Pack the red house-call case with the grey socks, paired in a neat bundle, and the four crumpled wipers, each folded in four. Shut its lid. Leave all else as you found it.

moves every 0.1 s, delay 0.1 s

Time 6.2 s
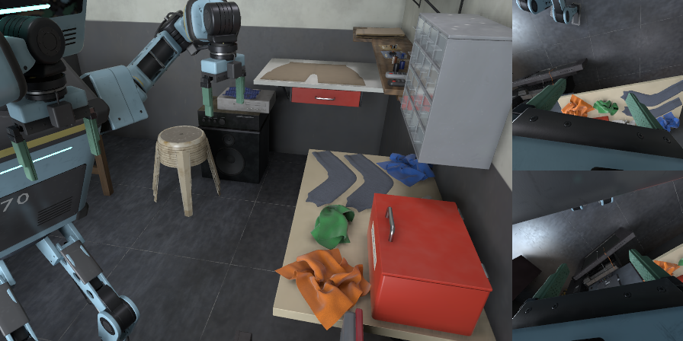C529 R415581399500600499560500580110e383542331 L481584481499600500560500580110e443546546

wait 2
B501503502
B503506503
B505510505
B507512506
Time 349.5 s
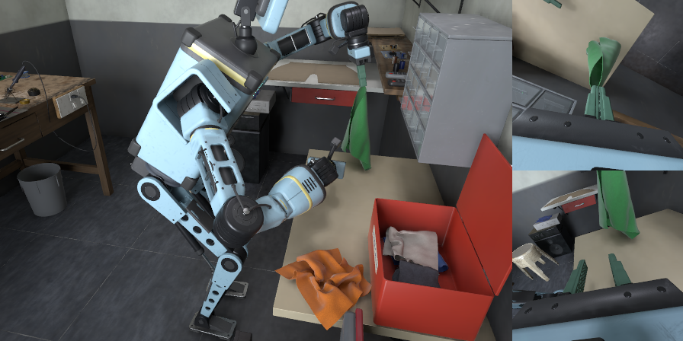C529 R562646524528534590595501470040e491629421 L591592563525597493500507600001e565558640

hold
hold
hold
hold
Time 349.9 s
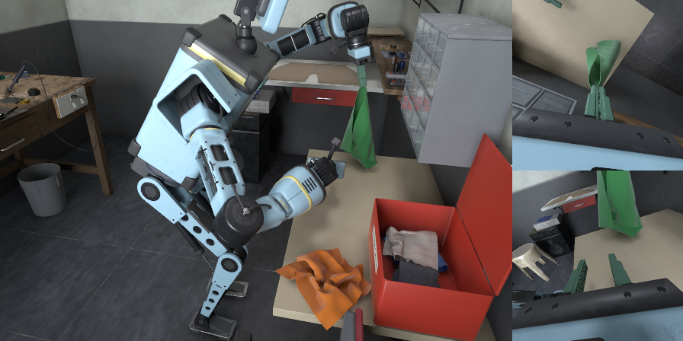C529 R562646524528534590595501470040e491629421 L591592563524597493500507600001e565558640

hold
hold
hold
hold
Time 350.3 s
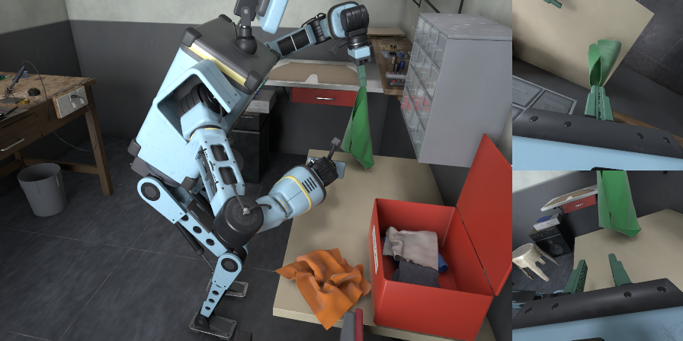C529 R562646524528534590595501470040e491629421 L591592563524597493500507600001e565558640

hold
hold
hold
hold
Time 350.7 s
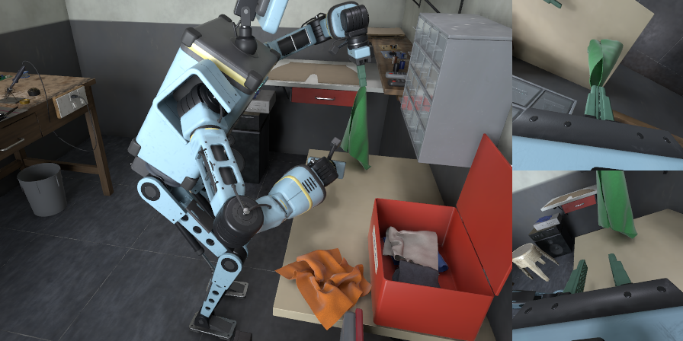C529 R562646524528534590595501470040e491629421 L591592563524597493500507600001e565558640

hold
hold
hold
hold
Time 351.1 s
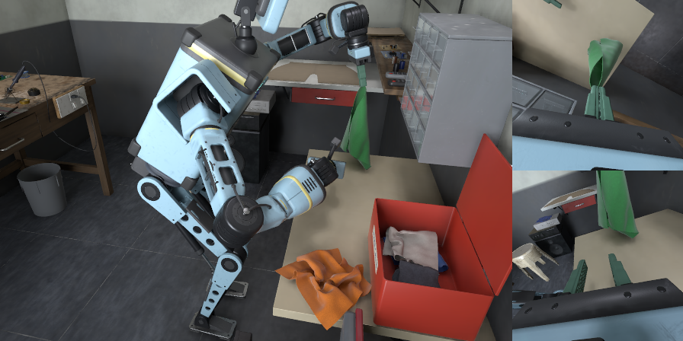C529 R562646524528534590595501470040e491629421 L591592563524597493500507600001e565558640

hold
hold
hold
hold
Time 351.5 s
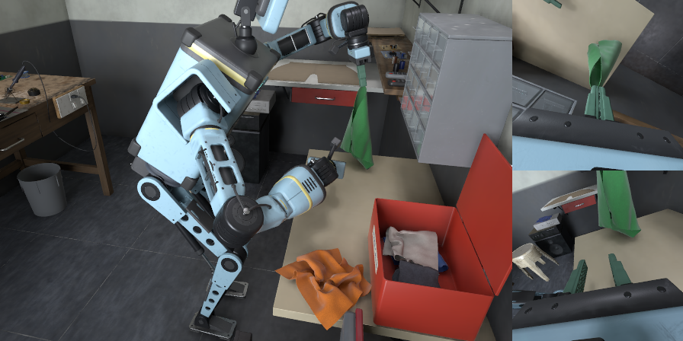C529 R562646524528534590595501470040e491629421 L591592563524597493500507600001e565558640

hold
hold
hold
hold
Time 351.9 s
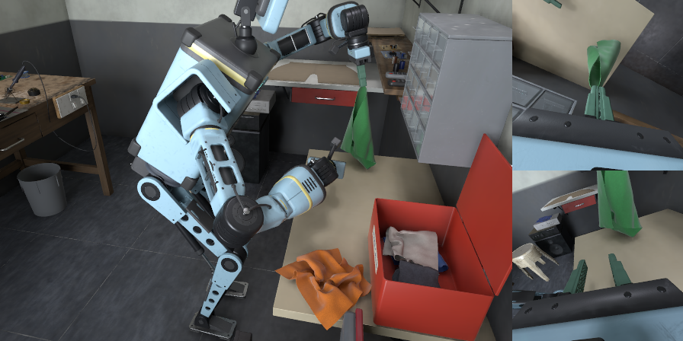C529 R562646524528534590595501470040e491629421 L591592563525597493500507600001e565558640

hold
hold
hold
hold
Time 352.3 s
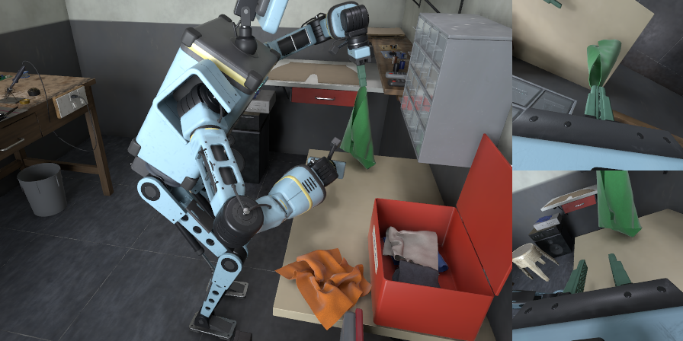C529 R562646524528534590595501470040e491629421 L591592563524597493500507600001e565558640

hold
hold
hold
hold
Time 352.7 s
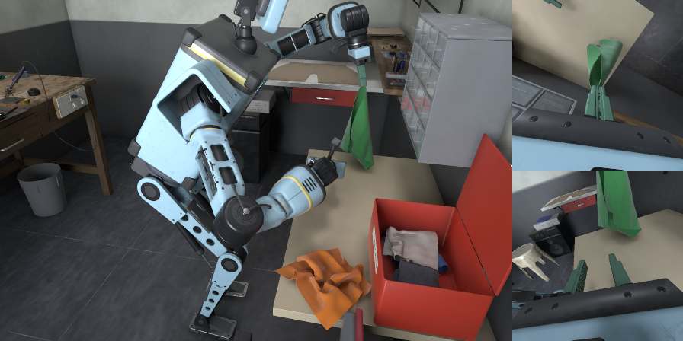C529 R562646524528534590595501470040e491629421 L591592563524597493500507600001e565558640

hold
hold
hold
hold
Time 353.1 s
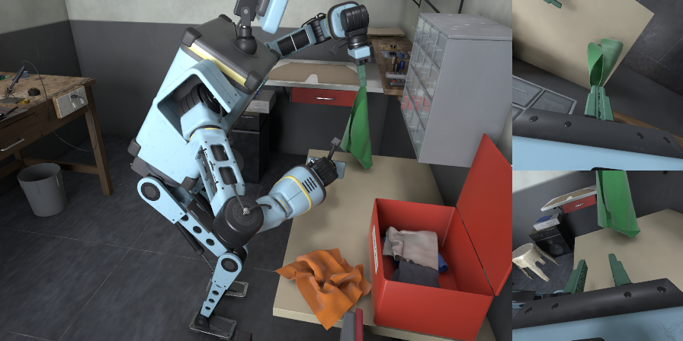C529 R562646524528534590595501470040e491629421 L591592563524597493500507600001e565558640

hold
hold
hold
hold
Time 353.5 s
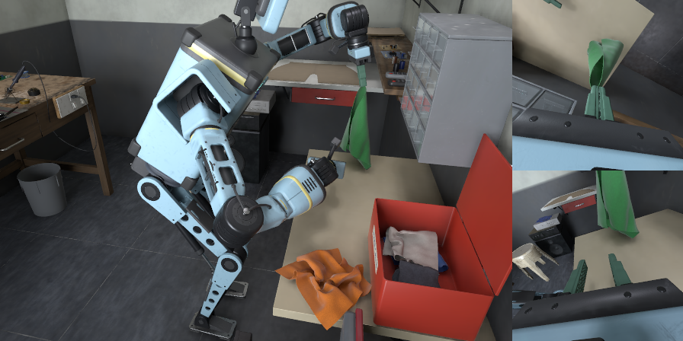C529 R562646524528534590595501470040e491629421 L591592563524597493500507600001e565558640

hold
hold
hold
hold
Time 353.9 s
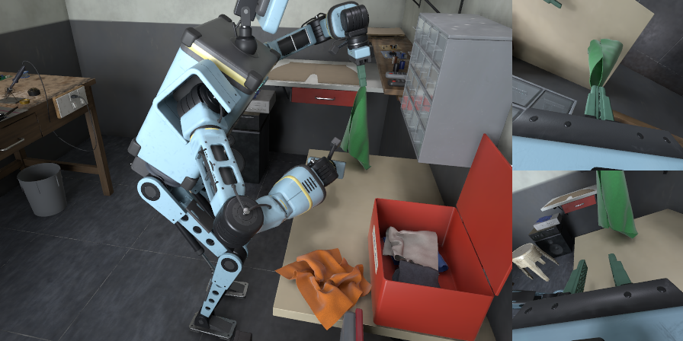C529 R562646524528534590595501470040e491629421 L591592563524597493500507600001e565558640

hold
hold
hold
hold
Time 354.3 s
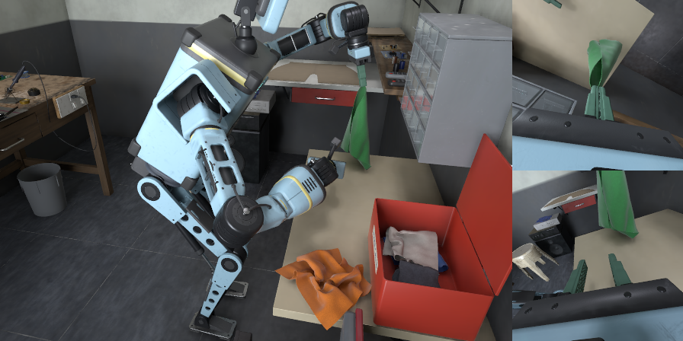C529 R562646524528534590595501470040e491629421 L591592563524597493500507600001e565558640

hold
hold
hold
hold
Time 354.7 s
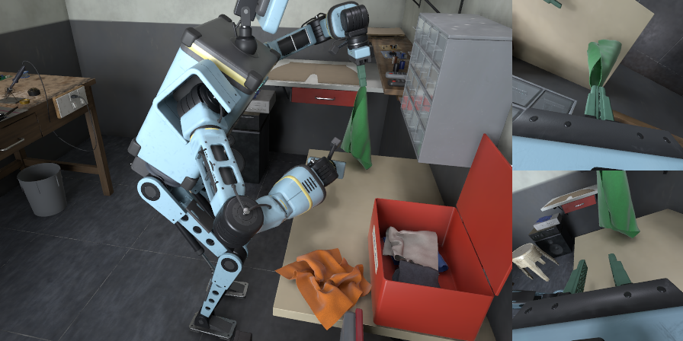C529 R562646524528534590595501470040e491629421 L591592563524597493500507600001e565558640

hold
hold
hold
hold
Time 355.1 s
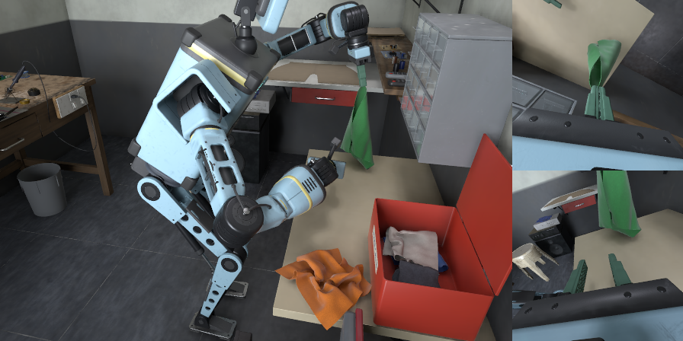C529 R562646524528534590595501470040e491629421 L591592563525597493500507600001e565558640

hold
hold
hold
hold
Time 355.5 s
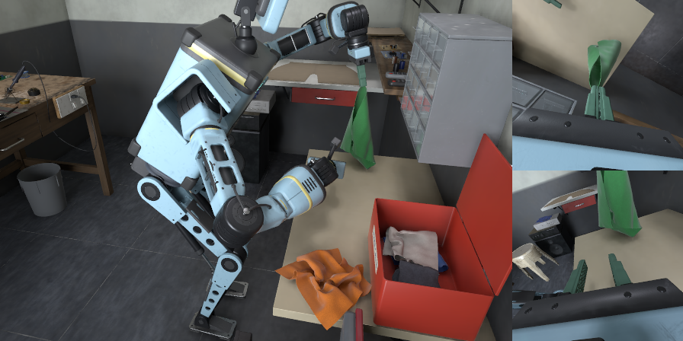C529 R562646524528534590595501470040e491629421 L591592563524597493500507600001e565558640

hold
hold
R501500500500499500486
R504499503500497500500
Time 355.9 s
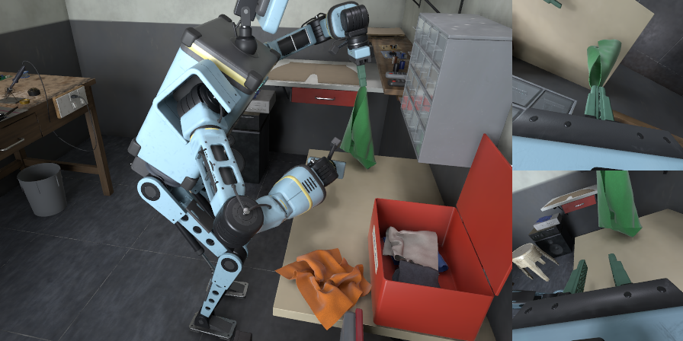C529 R562646524528534590595501470039e491629421 L591592563525597493500507600001e565558640

R509498507500495500500
R515498510500492500500
R519497512500490499500
R520496513500489499500
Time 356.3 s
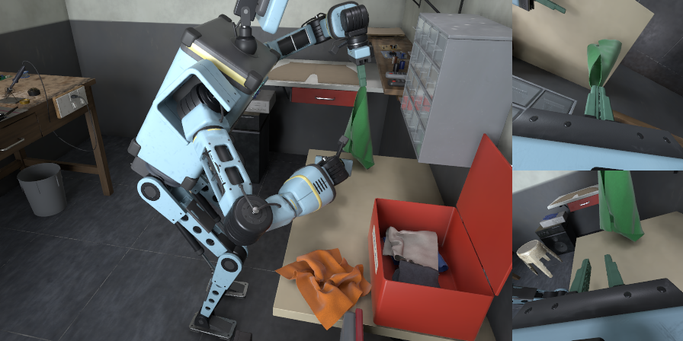C529 R568645528518534592598500481026e499631427 L591592563525597493500507600001e565558640

R520496514500488500500
R519498515500489500500
R518499517500490500500
R517501521500490500500
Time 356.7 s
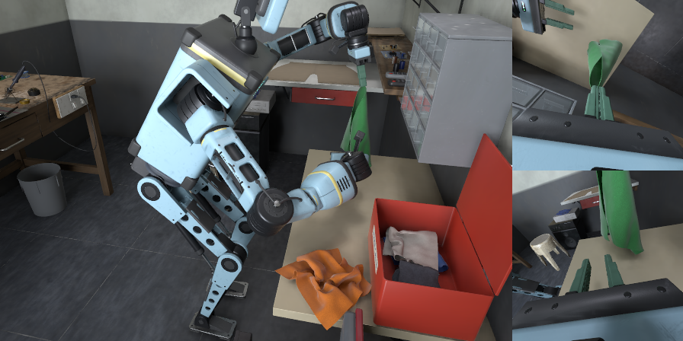C529 R576644534502534594600500498026e512632438 L591592563525597493500507600001e565558640

R517502523500490500500
R516503524499491500500
R516503523499492500500
R513502518500493500500
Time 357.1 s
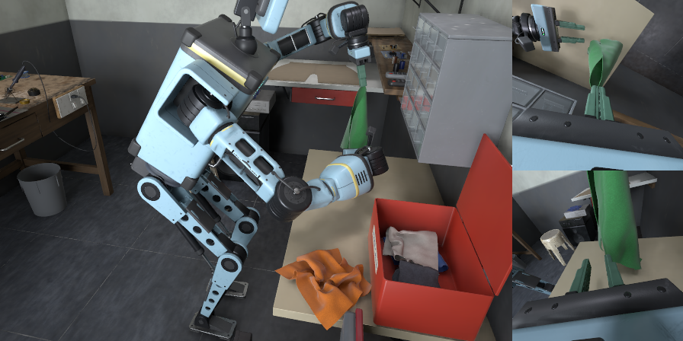C529 R583645544489534593599501512026e524631452 L591592563525597493500507600001e565558640

R509501512500495500500
R504501506 L500500500
hold
hold
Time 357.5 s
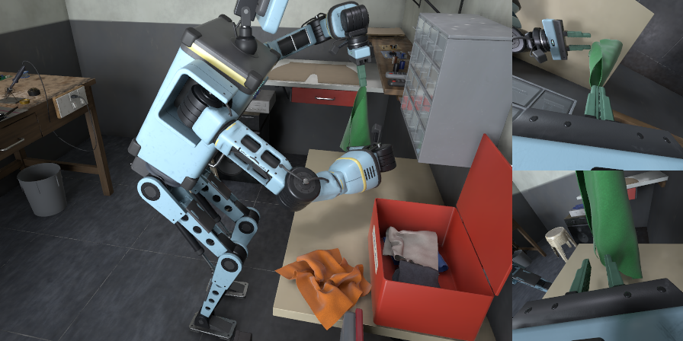C529 R585645547484534593599501516026e528629457 L591592563525597493500507600001e565558640

hold
hold
hold
hold
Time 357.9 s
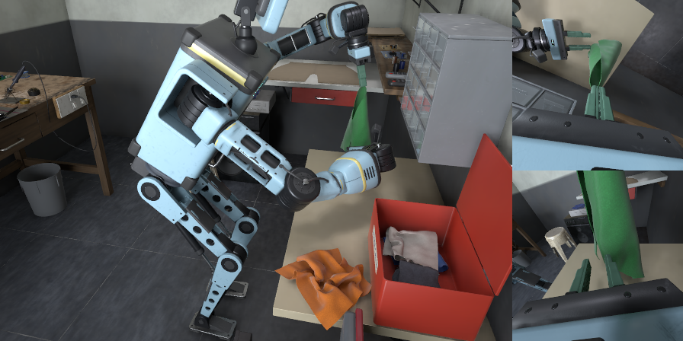C529 R585645547485534593599501516026e528630457 L591592563524597493500507600001e565558640

hold
hold
hold
hold
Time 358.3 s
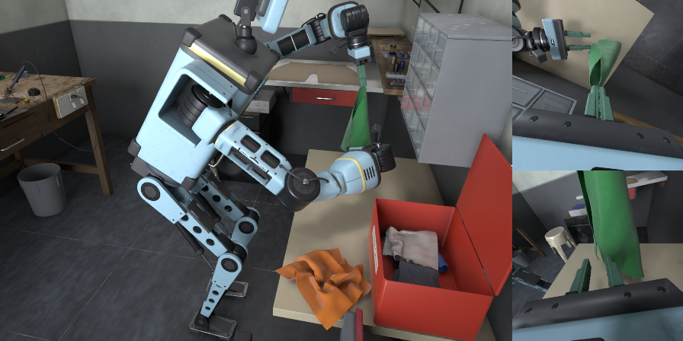C529 R585645547485534593599501516026e528630457 L591592563524597493500507600001e565558640

hold
R499500501500503500500
R498501502500507500500
R496501503500511500500
R495500504500513500500
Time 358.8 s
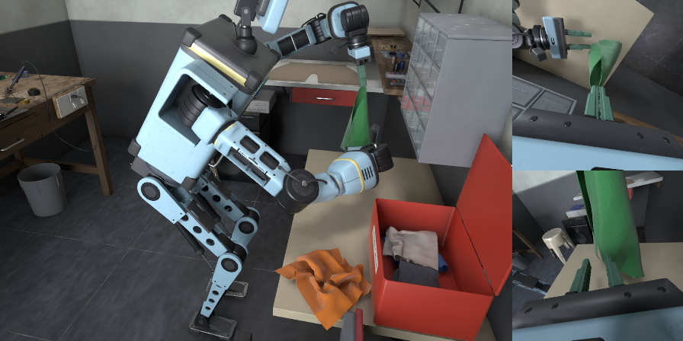C529 R585645548491534594600501509026e525631454 L591592563524597493500507600001e565558641

R495501503500514500500
R495501503500514500500
R496501503500512500500
R497500502500508500500
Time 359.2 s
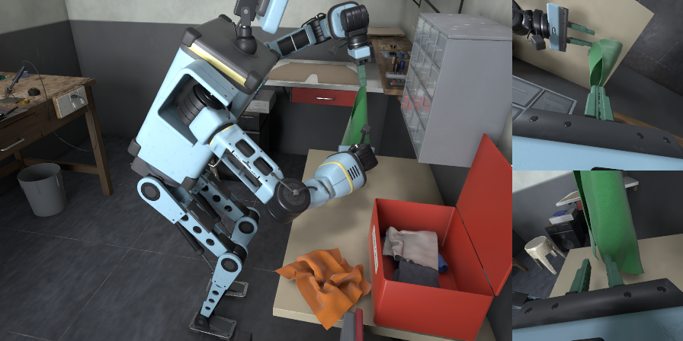C529 R583646549510534593599501489026e519633447 L591592563524597493500507600001e565558641

R498500501501504500500e498498494
R499500500e500497497
R500500499500500500500e500499499
hold
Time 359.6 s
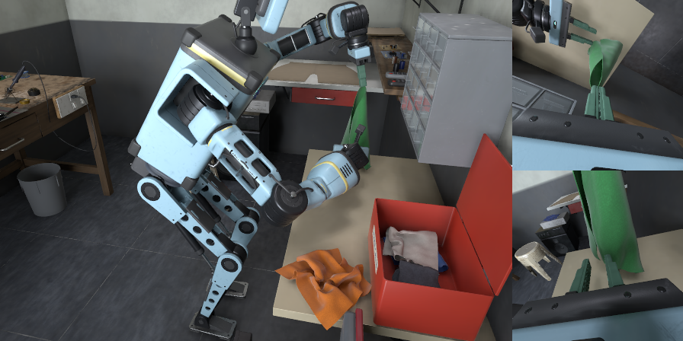C529 R582646550515534593599501483026e518633445 L591592563525597493500507600001e565558640

R500500500
hold
hold
hold
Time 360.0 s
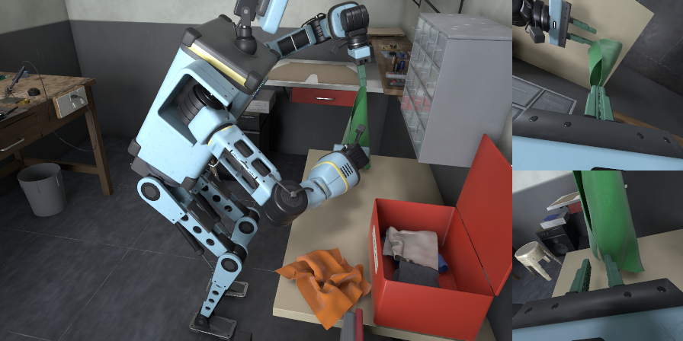C529 R582646550515534593599501483026e518633446 L591592563524597493500507600001e565558640

hold
hold
hold
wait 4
R501502504
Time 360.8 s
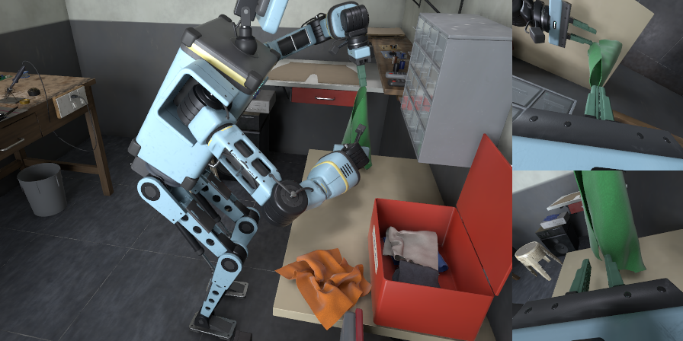C529 R582646550515534593599501484026e518633446 L591592563525597493500507600001e565558640

R502503509
R502505513
R503506515
R503506517
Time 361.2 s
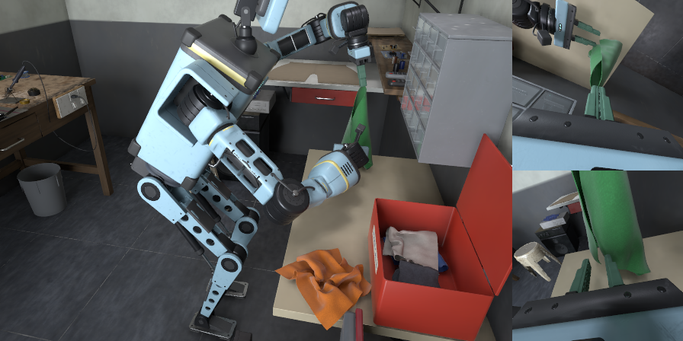C529 R583648555515534593599501484026e520634450 L591592563525597493500507600001e565558640

R503506517
R503505513
R502503509
hold
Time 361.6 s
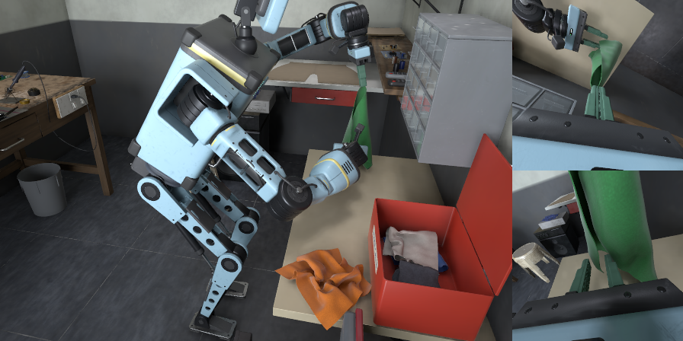C529 R584650560515534593599501484026e522635454 L591592563525597493500507600001e565558640

hold
R500500500
hold
hold
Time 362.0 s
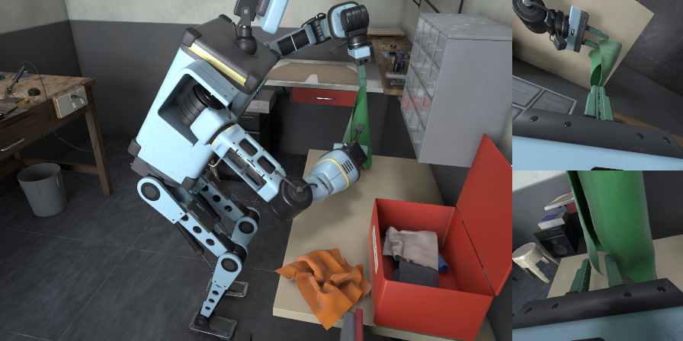C529 R584650561515534593599501484026e523635455 L591592563525597493500507600001e565558640

hold
hold
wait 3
R500500500500500500474
hold
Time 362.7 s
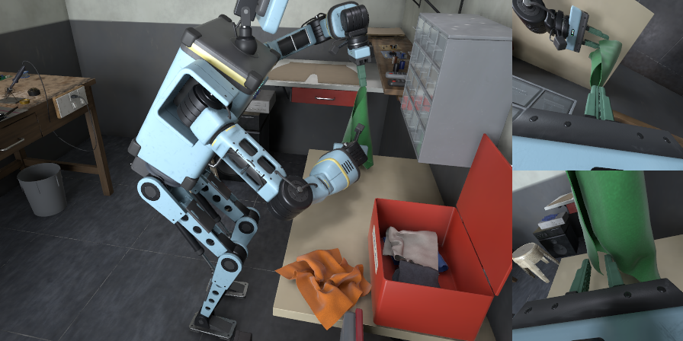C529 R584650561515534593599501484025e523635455 L591592563524597493500507600001e565558640

hold
hold
hold
hold
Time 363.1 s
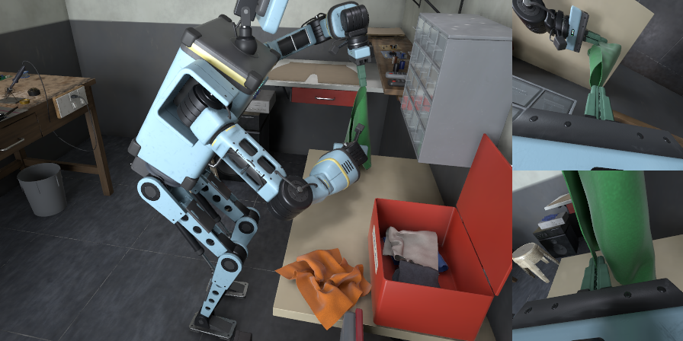C529 R584650561515534593599501484002e523635455 L591592563524597493500507600001e565558640

hold
hold
hold
hold
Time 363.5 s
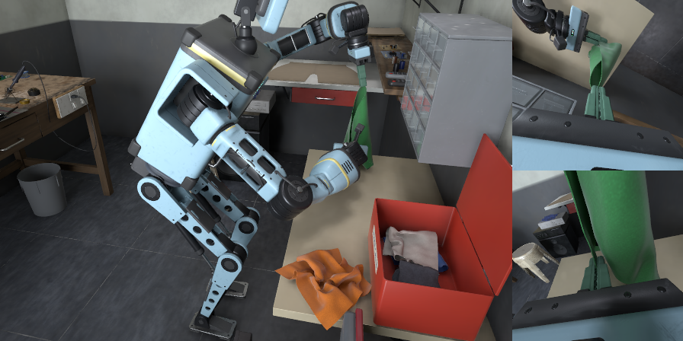C529 R584650561515534593599501484002e523635455 L591592563524597493500507600001e565558640

hold
hold
hold
hold
